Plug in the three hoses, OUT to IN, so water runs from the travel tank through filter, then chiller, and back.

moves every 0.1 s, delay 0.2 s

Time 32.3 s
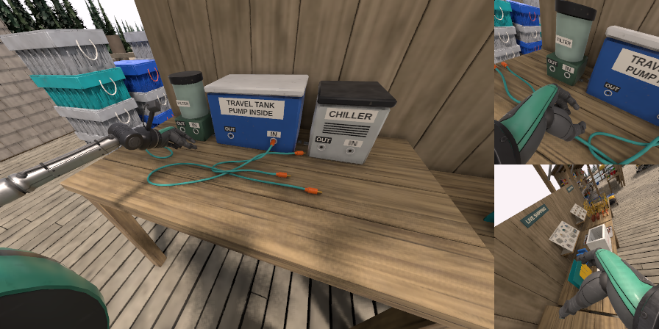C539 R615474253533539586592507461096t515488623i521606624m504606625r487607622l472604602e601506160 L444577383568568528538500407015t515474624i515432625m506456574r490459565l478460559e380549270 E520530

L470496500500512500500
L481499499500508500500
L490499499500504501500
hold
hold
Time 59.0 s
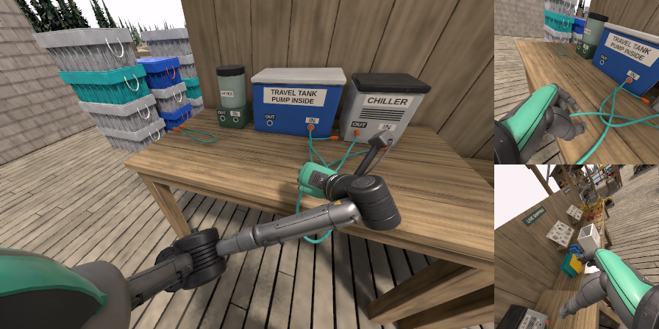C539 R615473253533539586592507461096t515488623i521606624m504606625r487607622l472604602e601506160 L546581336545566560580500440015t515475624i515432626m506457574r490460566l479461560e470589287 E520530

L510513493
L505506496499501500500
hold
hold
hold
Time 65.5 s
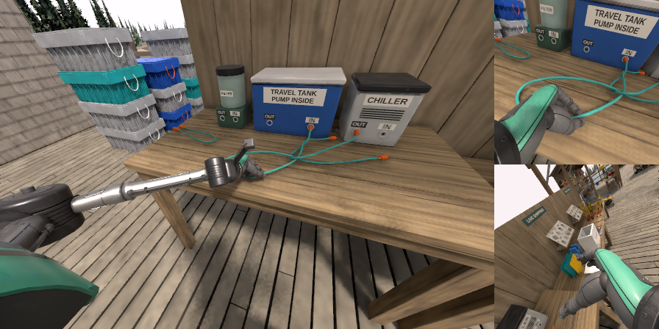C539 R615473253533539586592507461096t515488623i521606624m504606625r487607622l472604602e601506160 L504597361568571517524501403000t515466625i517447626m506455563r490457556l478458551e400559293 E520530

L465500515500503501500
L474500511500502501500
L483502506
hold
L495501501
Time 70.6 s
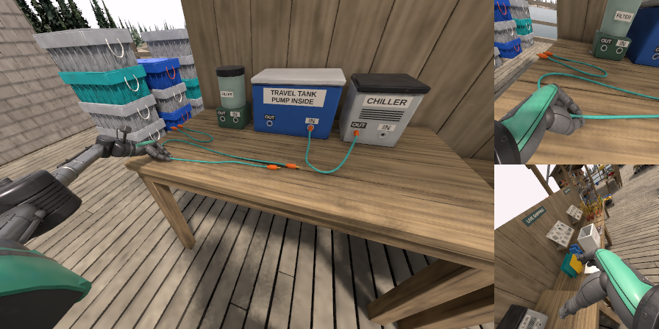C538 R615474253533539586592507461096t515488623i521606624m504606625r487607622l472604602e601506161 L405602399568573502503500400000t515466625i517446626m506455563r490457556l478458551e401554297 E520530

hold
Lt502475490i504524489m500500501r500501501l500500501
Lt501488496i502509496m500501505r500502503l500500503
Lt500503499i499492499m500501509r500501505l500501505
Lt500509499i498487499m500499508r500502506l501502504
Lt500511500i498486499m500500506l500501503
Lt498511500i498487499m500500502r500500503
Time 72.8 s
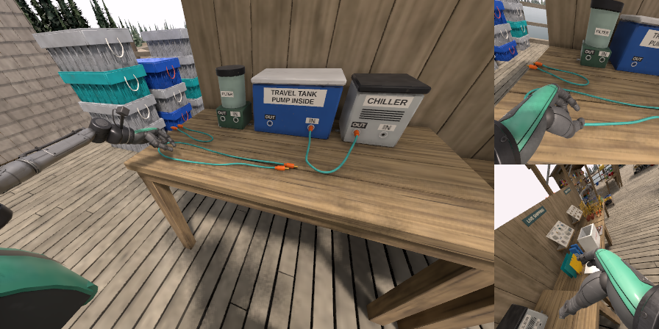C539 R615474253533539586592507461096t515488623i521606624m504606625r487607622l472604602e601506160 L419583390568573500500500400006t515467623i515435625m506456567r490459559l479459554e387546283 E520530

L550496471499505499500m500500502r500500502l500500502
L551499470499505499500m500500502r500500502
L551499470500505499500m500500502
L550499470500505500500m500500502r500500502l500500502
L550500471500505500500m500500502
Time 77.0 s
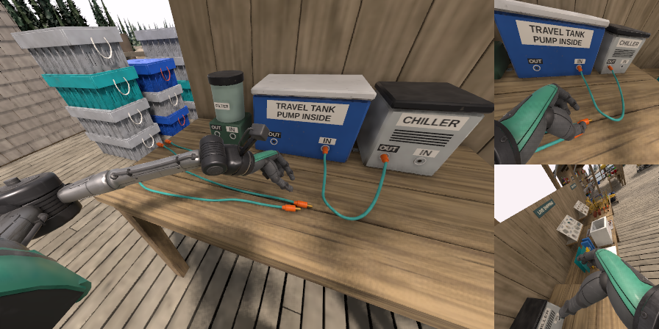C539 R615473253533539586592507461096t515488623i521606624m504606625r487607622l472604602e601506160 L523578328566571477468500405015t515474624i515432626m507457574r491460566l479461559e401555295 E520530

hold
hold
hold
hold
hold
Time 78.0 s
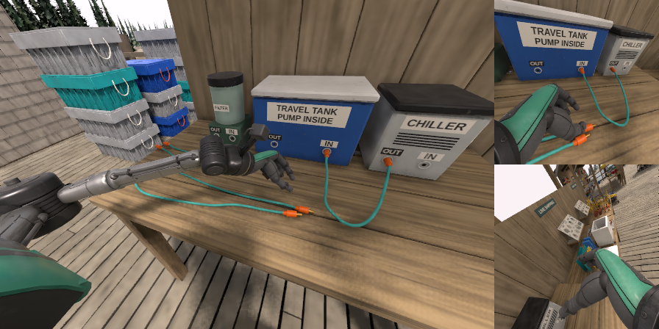C539 R615473253533539586592507461096t515488623i521606624m504606625r487607622l472604602e601506160 L523578328566571477468500405015t515474624i515432626m507457574r491460566l479461559e401555296 E520530

L500504500
L500508500
L501515500
L501520500
L502523500
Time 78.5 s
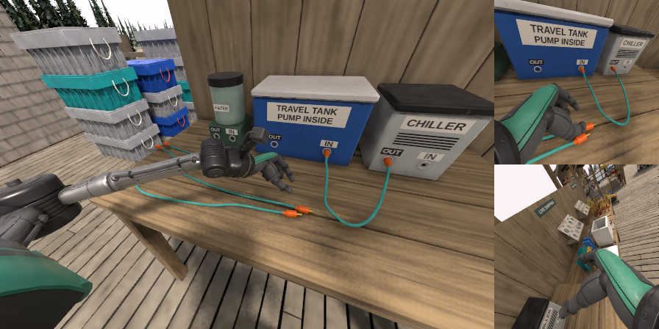C539 R615473253533539586592507461096t515488623i521606624m504606625r487607622l472604602e601506160 L523580329566571477467500405015t515474624i515432626m507457574r491460566l479461559e401556296 E520530

L501522500
L501517499
L500512500
L501506500
hold
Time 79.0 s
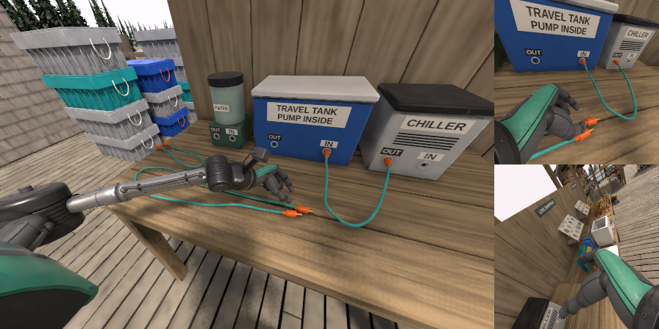C539 R615473253533539586592507461096t515488623i521606624m504606625r487607622l472604602e601506160 L524590328566571477467500405015t515474624i515432626m507457574r491460566l479461559e401560295 E520530

hold
hold
L497503501500499500500t500497500i500504500
L494508502500498500500t500495500i500506500
L492514502500496500500t500495500
L493517502500496500500t500496499i500504499
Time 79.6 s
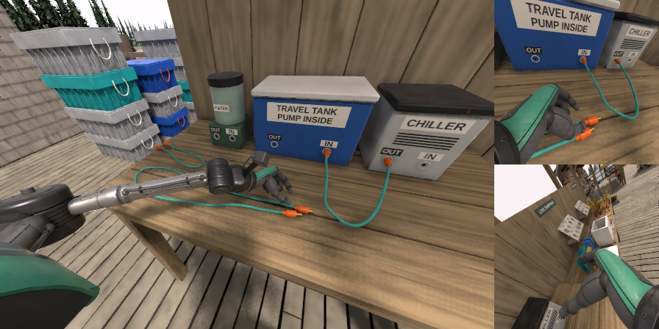C539 R615473253533539586592507461096t515488623i521606624m504606625r487607622l472604602e601506160 L523592329566571478468500405013t515473624i515434626m507457574r491460566l479461559e401561294 E520530

L497518501t501489497i502511497m500500498r500500498l500500499
L501517501500499500500t500499500i500499500m499500501r499500500l500501500
L502513499i500497501
L502509499r500500501l500500501
hold
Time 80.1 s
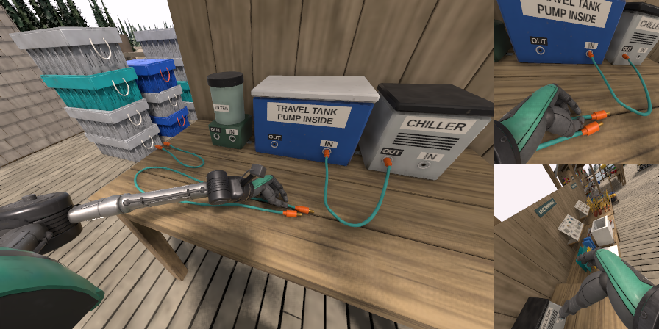C539 R615473253533539586592507461096t515488623i521606624m504606625r487607622l472604602e601506160 L522601330567571480472500404001t516465623i516442625m506457574r490460565l479461559e400563292 E520530

hold
hold
hold
L501500499t500505500i499495500
L502500498t500506500i499494500
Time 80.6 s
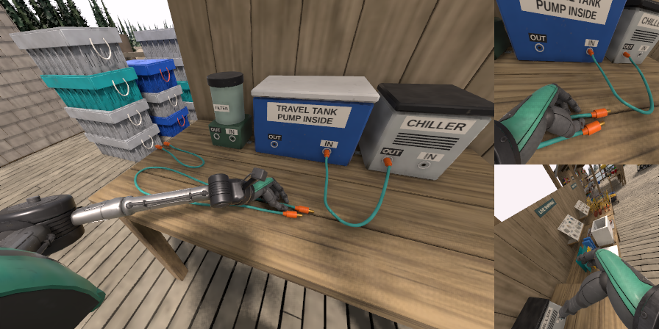C539 R615473253533539586592507461096t515488623i521606624m504606625r487607622l472604602e601506160 L522602330567571480472500404005t515468624i516439626m506456575r490460566l479461560e401565292 E520530

L502500497
L503500496t500503500
L505500495
L508500495i500499500
L511500495e508504505
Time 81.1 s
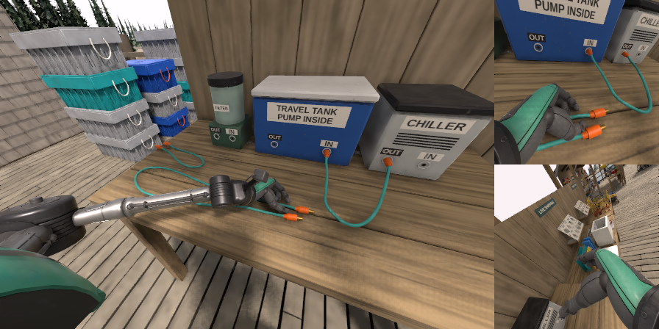C539 R615473253533539586592507461096t515488623i521606624m504606625r487607622l472604602e601506160 L523602328567571481472500404013t515473624i515433626m506456575r490460566l479461560e401565292 E520530

L514500496
L515500496
L515501496
L512501496
L508502497l501501500
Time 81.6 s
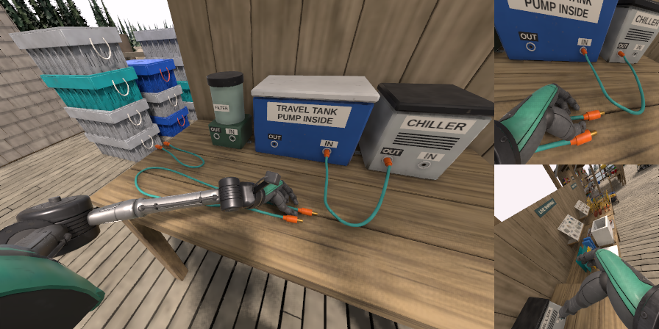C539 R615473253533539586592507461096t515488623i521606624m504606625r487607622l472604602e601506160 L529602326567571480472500404014t515474624i515433626m506456575r490460566l479461560e406568294 E520530

L504502498i499499500
L502502499
hold
Li499498500
Lt499501500l500499500
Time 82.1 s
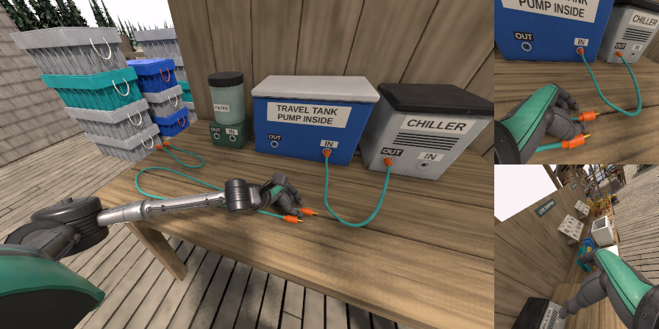C539 R615473253533539586592507461096t515488623i521606624m504606625r487607622l472604602e601506160 L532602325567571481472500404014t515474624i515433625m506456575r490460566l479462560e409570295 E520530

hold
hold
L501502497t499501501
L502501495
L504501494
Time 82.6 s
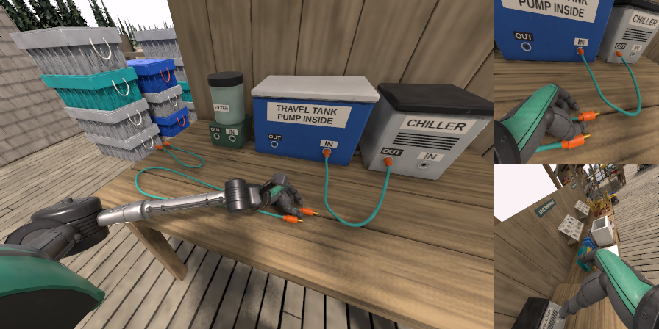C539 R615473253533539586592507461096t515488623i521606624m504606625r487607622l472604602e601506160 L532602325567571481473500404014t515474624i515433625m506456575r490460566l479461560e409570295 E520530

L506502495
L507502496t499502500
L506502497
L504502498t498502500
L502502499
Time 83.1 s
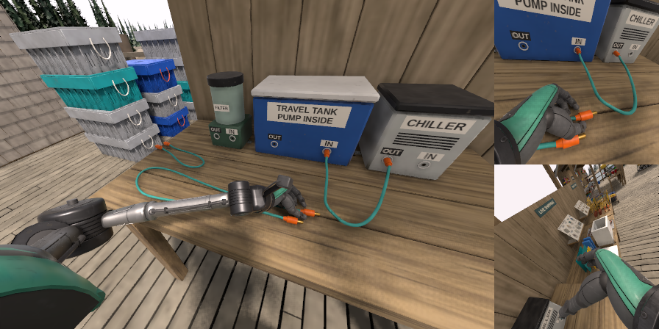C539 R615473253533539586592507461096t515488623i521606624m504606625r487607622l472604602e601506160 L534602323567571481472500404015t515474625i515432625m506456575r490460566l479461560e411571295 E520530

hold
hold
Lt499494500i500505500
Lt500494500
Lt500493500
Lt499498499i500505500
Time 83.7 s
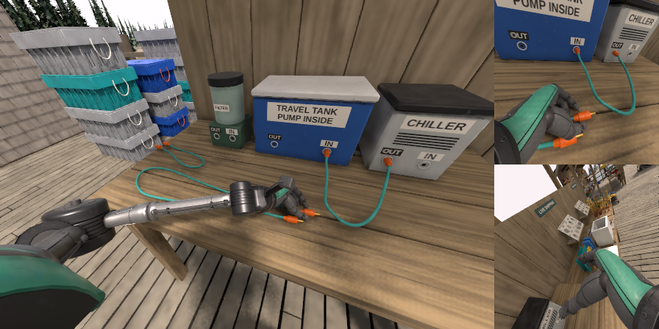C539 R615473253533539586592507461096t515488623i521606624m504606625r487607622l472604602e601506160 L535602323567571481472500404015t515474625i515432625m506456575r490460566l479461560e412572296 E520530

Li500505500
Li500506500
Li501506500
hold
Lt501485496i503516494m500500498r500500499l500500499
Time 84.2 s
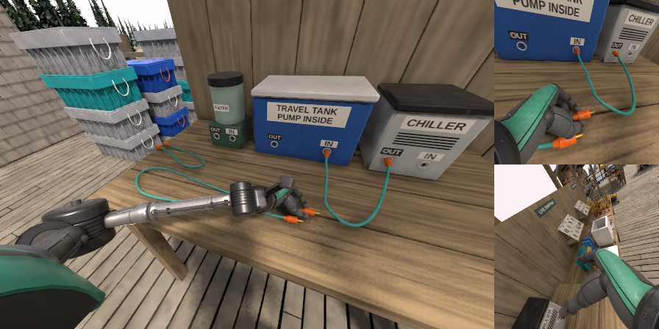C539 R615473253533539586592507461096t515488623i521606624m504606625r487607622l472604602e601506160 L535602323567571481472500404008t515471624i515439626m506457575r490460566l479461560e412572295 E520530

Lt503471489i505529486m501500497r500500497l500500497
L500502499500500500500t504460482i507537478
Lm500500497r500500497l501500497
L500501500m500500497r500500497
Lt504461481i507537478m500500497l501500498
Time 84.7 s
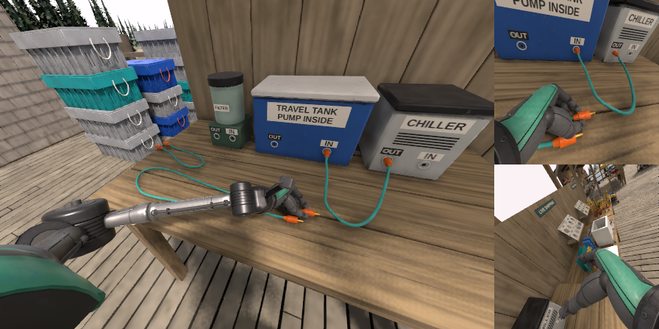C539 R615473253533539586592507461096t515488623i521606624m504606625r487607622l472604602e601506160 L535602323567571481472500404005t516469624i516442625m507457572r490460563l479461557e412572295 E520530

Lm500500497r500500497l500500498
hold
Lm500500497r500500497l500500498
hold
L500498500t504461481m500500497r499499498l500499498
L499493501
L497483503500498500500t504463483i507535480m500499497l500499498
L493474506500496500500t503471489i505528487r500499498
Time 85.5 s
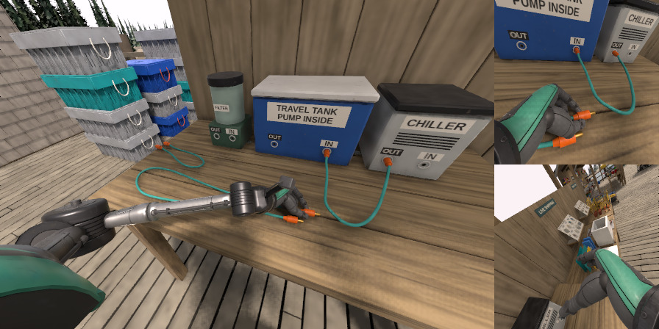C539 R615473253533539586592507461096t515488623i521606624m504606625r487607622l472604602e601506160 L535602323567571480472500404005t515469624i516442626m506456565r490460558l479460553e412572295 E520530

L487467512500494500500t502479493i503521492m500499498l500499498e492483505
L481462517500491501500t502480494i503520493r500499499e489479504
L475461523500488501500t502478493i504522491r500498500e487479502
L471465527499485501500e487481500
L467474530499483501500
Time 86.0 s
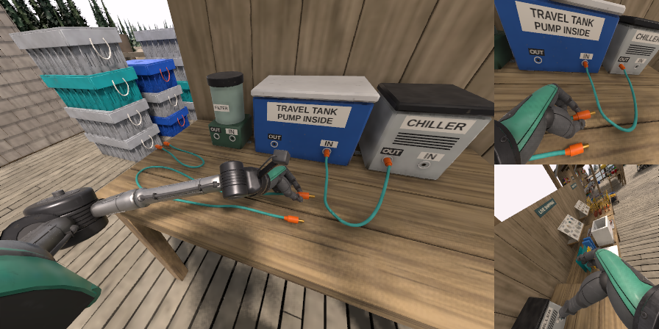C539 R615473253533539586592507461096t515488623i521606624m504606625r487607622l472604602e601506160 L530589328569572486481500402006t515469624i516441626m507455562r490459556l478458550e409566297 E520530

L465482533499482501500l500500501
L463491534500481502500t502479493i502520492
L462496535500481502500t503479493
L462499536499480502500
L462500537499480501500e492492496
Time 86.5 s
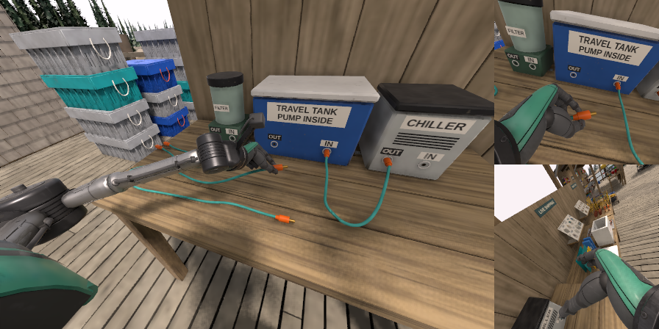C539 R615473253533539586592507461096t515488623i521606624m504606625r487607622l472604602e601506160 L512577345568573508513499401006t514469625i518442626m507455562r490457556l478458551e402559295 E520530

L462501537500480501500
L461500536500480502500
L461500536499480502500
L462500537499480502500
L463500537500479502500
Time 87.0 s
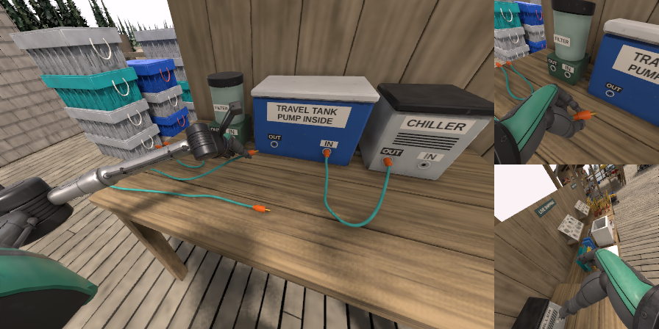C539 R615473253533539586592507461096t515488623i521606624m504606625r487607622l472604602e601506160 L492577365560574530546498411006t515469625i518442626m507455562r490457556l478458551e398556293 E520530

L463500536500479502500t504477493i502522491e506499506
L463500536500480501500t505479493i502520492
L463502536500480501500t504479493
L463508536499480502500t504478492i500522490
L465514535499481502500t504474490i502526488
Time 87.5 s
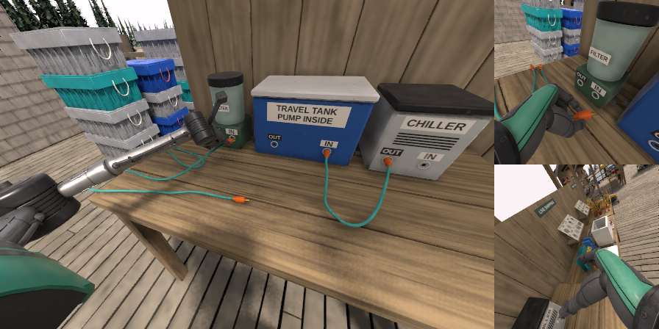C539 R615473253533539586592507461096t515488623i521606624m504606625r487607622l472604602e601506160 L472577384545576547574498433006t516469625i519442626m507455562r490457556l478458551e400555295 E520530

L468519533500482502500t505470488i501530485
L472521530500484502500t506467486i499533482
L480519524500488501500t508463483i506535481e515504509
L488514519500492501500t507460480i508537478
L495508513
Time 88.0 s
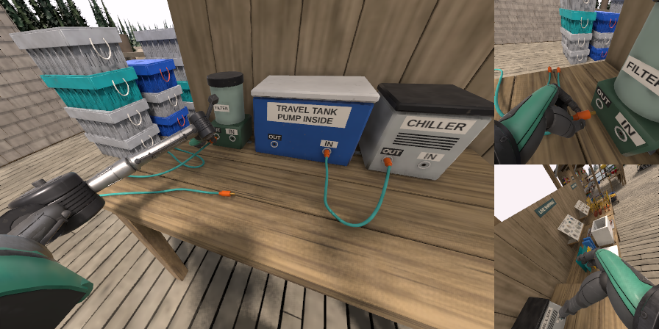C539 R615473253533539586592507461096t515488623i521606624m504606625r487607622l472604602e601506160 L456584400528577557590499457005t515469625i516442626m507455562r490457556l478458551e408559300 E520530

L500503509501498500500
L501501505t505467486i506532484r499499499l500500499
L501500503500500500500t504475490i504524489m500499499r499499498l500499499
Lt504480493i503519492
Lr500500499l501500500
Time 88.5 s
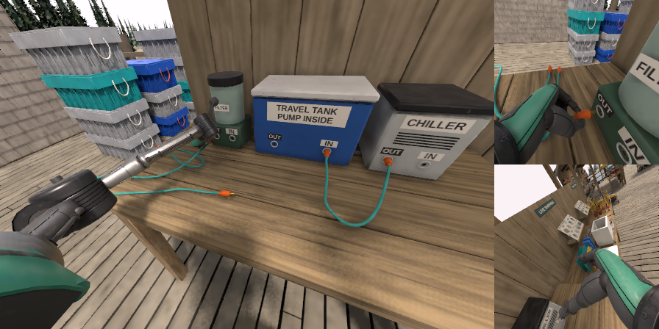C539 R615473253533539586592507461096t515488623i521606624m504606625r487607622l472604602e601506160 L453589406523577559593500464005t516469625i516442626m507455562r490457556l478458551e413560302 E520530

Li502521492m500501501r500500501
hold
hold
L501500501t501482494
L502501501500501500500
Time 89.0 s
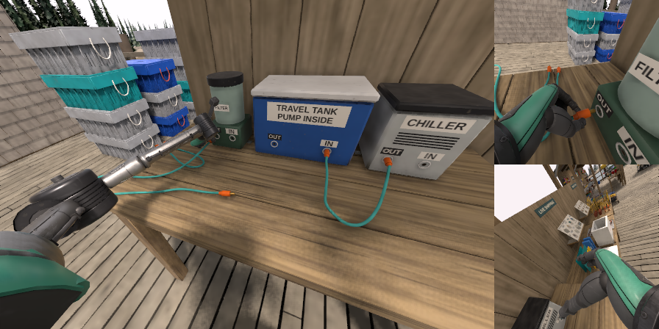C539 R615473253533539586592507461096t515488623i521606624m504606625r487607622l472604602e601506160 L453589407523577559593500464005t518468624i515440626m507455562r490456556l478458550e413560303 E520530

L502501502500502500500
L501501501499502500500
hold
hold
hold
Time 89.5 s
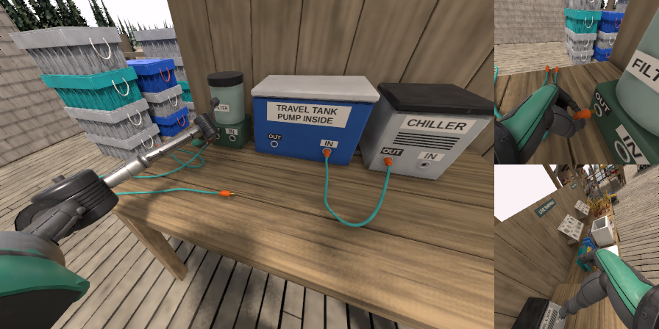C539 R615473253533539586592507461096t515488623i521606624m504606625r487607622l472604602e601506160 L454589407524578558592500462005t517468624i515440626m507455562r490456556l478458550e413560303 E520530

L501499502
L501499503
L501499505
L501499506
L502500506
L503500505t500481494i504522491
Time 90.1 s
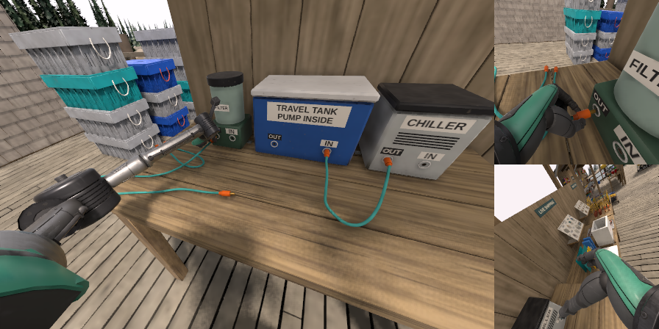C539 R615473253533539586592507461096t515488623i521606624m504606625r487607622l472604602e601506160 L454589408525578558592499461005t517468624i515440626m507455562r490456556l478458550e414560303 E520530

hold
hold
Lt502477492i505525489
Lt503473490i506529487
Lt503470487i506532484
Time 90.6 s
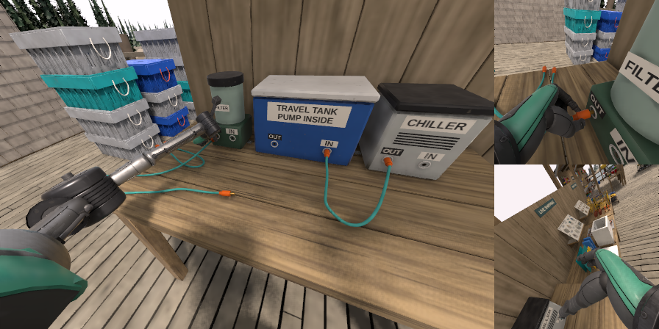C539 R615473253533539586592507461096t515488623i521606624m504606625r487607622l472604602e601506160 L455589410525578558592499462005t515469625i515441626m507455562r490456556l478458550e416560304 E520530

L502499501t504465484i508537480
L504499504t505462481i509539477
L506499506
L508499507
L508499507
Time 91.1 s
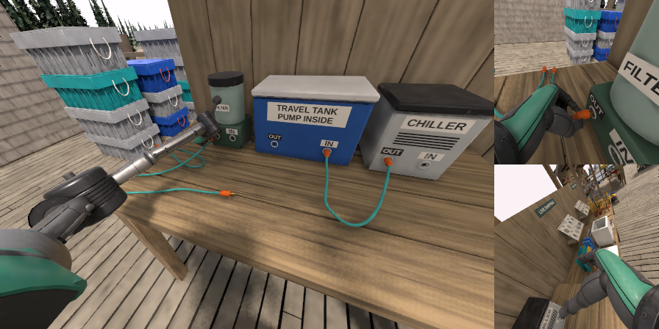C539 R615473252533539586592507461096t515488623i521606624m504606625r487607622l472604602e601506160 L455589411524578558592499462004t515467624i516441626m507455562r490456556l478458550e417560305 E520530

hold
hold
Lt506465483
L505500503500501500500
hold
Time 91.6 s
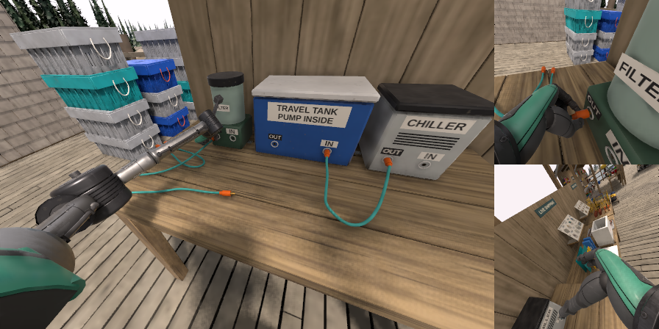C539 R615473252534539586592507461096t515488623i521606624m504606625r487607622l472604602e602506161 L456589412524578558593499462004t514466624i515439626m507455562r490456556l478458550e419560306 E520530

Lt505473489i507532485
L504500502t502490497i502512496
L502500501t500501500i500499500
L501500500t500501500i500499500
L500500499501500500500t500502500i500499500
L498500497503499499500t500502500i500499500
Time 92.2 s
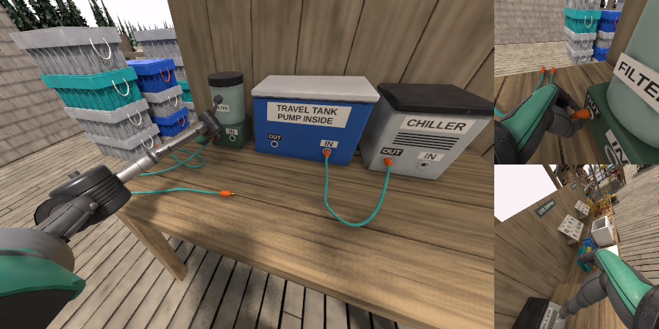C539 R615473253533539586592507461096t515488623i521606624m504606625r487607622l472604602e601506161 L456589412524578557592499462006t513467624i515437627m507455562r490456556l478458550e419560306 E520530

L498501494506498498500t501505500i500496499m500500502r500501501l500501501
L497502492511498496500t501503500i500498498r500502505l500501503
L498503491513498495500i500499499m500500505r500501504l501502506
L497503492512498495500i500501500m500501508r500502506l501501504
L499502494509499497500r500500504e489502492
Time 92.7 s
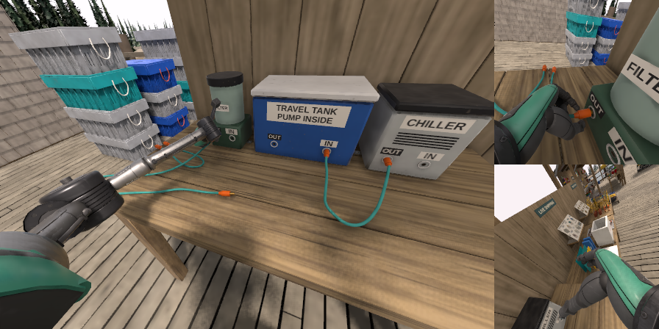C539 R615473253533539586592507461096t515488623i521606624m504606625r487607622l472604602e601506160 L455589410525570566593500464012t514471624i515433625m507455564r490458559l478459552e415561303 E520530

L499502497506499498500t501500501i500502500m500499504r500500502l501501503e494499496
L500500499m500500502r500500502
L500500500500500500500m499500502r500500502l500501503
Ll500500503
Lm500500502r500501501
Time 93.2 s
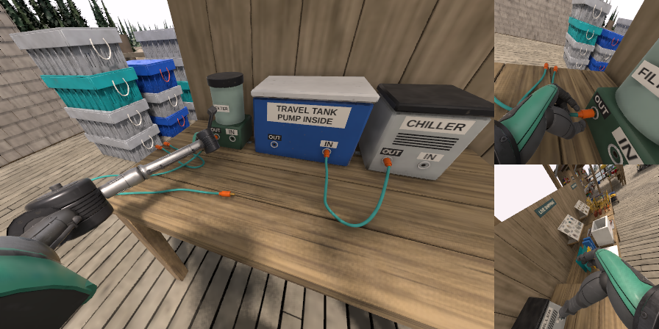C539 R615474253533539586592507461096t515488623i521606624m504606625r487607622l472604602e601506160 L454590408527561575594500466011t515471625i515435626m507456572r490459564l479461558e411563300 E520530

Lt500495500i501506500r500501501
L499500499t500494500
L498500500t500494500i501507500l500500499
L499500500t500494499i500501499
Lt500495499
Lt500497499i500505499
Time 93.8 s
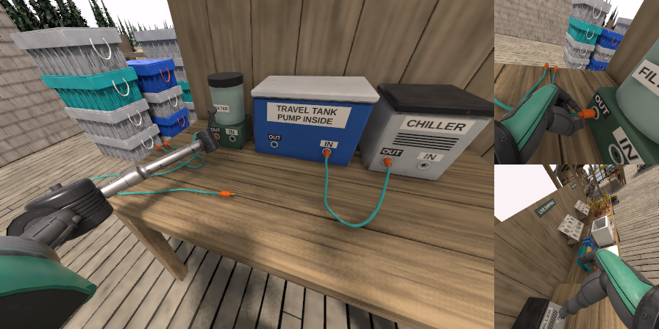C539 R615473253533539586592507461096t515488623i521606624m504606625r487607622l472604602e601506160 L454590408527562574594500466003t515466625i516439626m507456574r490460566l479461560e410563300 E520530

Lt502485495i503519494m500500498r500500498l500499499
Lt503474488i505531487m500500497r500500497l501500497
L501499501t504467483i507535481m500500497l501499497
L503499502m500500497r500500497
L506498504m500500497r500500497l501500498
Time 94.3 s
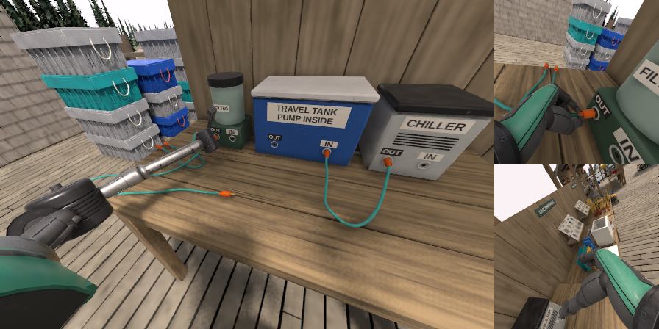C539 R615473253533539586592507461096t515488623i521606624m504606625r487607622l472604602e601506160 L454590408527562574594500466000t516463624i516442626m507456573r490460564l479461558e411563300 E520530

L507498506i507534481m500500497l500500498
L509498508i507535481m500500497r500500497l500500498
L510499509m500500497l500500498
L511499510
L512500511m500500497r500499498l500499498
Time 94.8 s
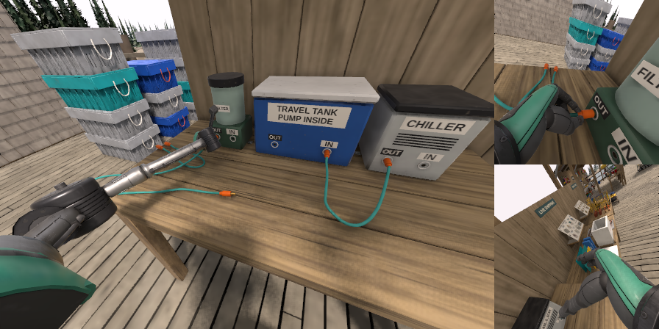C538 R615473253534539586592507461096t515488623i521606624m504606625r487607622l472604602e602506161 L455590410526562574594501466000t514461624i516442626m507456568r490460560l479460554e413563301 E520530

L512500511
hold
Lm500499498r500499499l500499499
hold
hold
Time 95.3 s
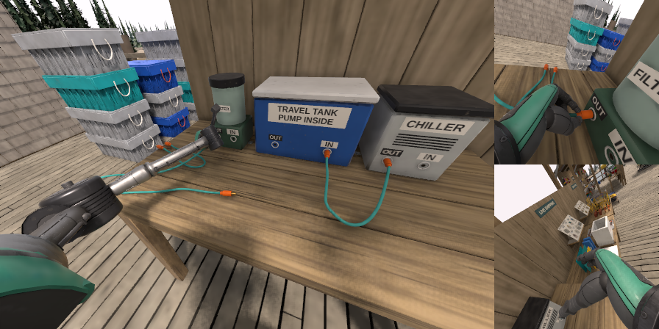C538 R615473253534538586592507461096t515488623i521606624m504606625r487607622l472604602e602507161 L457589411525562574594501467000t512461623i516441626m507456564r490459557l478459552e415564303 E520530

L507501505r499499499
L504501502500501500500
L502500499
L500500497500500500500
L500500497
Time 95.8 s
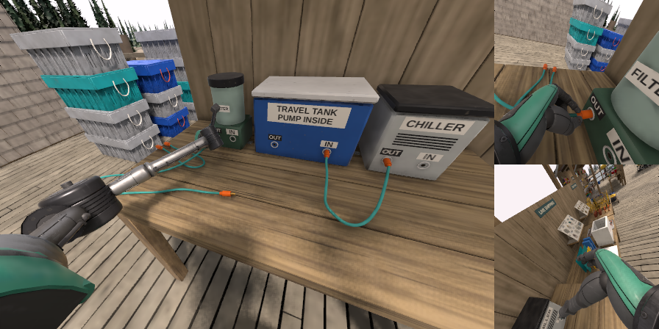C538 R615473253534539586592507461096t515488623i521606624m504606625r487607622l472604602e602506161 L456589411525562574595501468000t512461623i516442626m507455563r490458556l478458551e415564302 E520530

hold
L501499498
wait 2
Lt506471486i506532483m500501501
Lt504487495i503516493m500501504r501502502l501501503
Lt502506500i499497499m499501508r501502507l501502507
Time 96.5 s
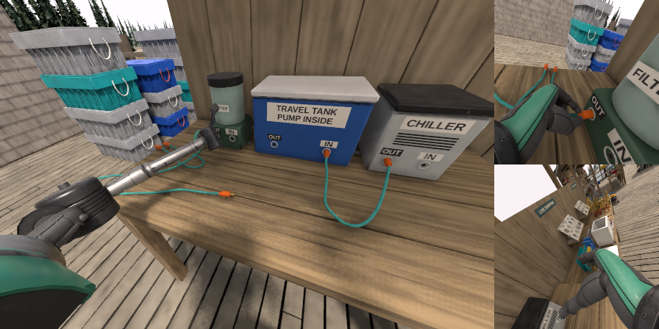C539 R615473253533539586592507461096t515488623i521606624m504606625r487607622l472604602e601506160 L455589410525562575595501468000t513462624i516442626m507455563r489458556l478458551e413563301 E520530

Lt501512501i498490500m499501509r500502509l500502505
Lt501513501i498489500m500501507
Li498491500m500500502r500499503l500500502
Lt500503500i499497500m500500502r500500501
Li500501500m500500501r500500501
